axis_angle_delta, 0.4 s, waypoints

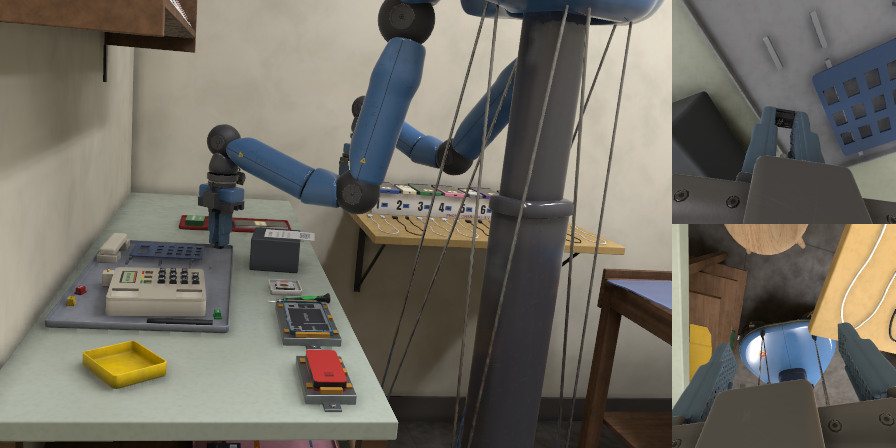R 568 -66 136, 0 0 -100, 0 -100 0, 94. L 369 462 58, 0 0 -100, 89 45 0, 16. Base. Camera -1040 1138 441, 80 -57 -21, -56 -82 8

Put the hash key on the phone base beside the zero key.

right position: -0.1 0.1 0.1; rotation: -0.49 -0.87 -0.03 0.1
left position: -9.6 7.0 0.8; rotation: 0.00 0.02 -1.00 25.8; gripper: 1.3
base: 0.0 0.0 0.0
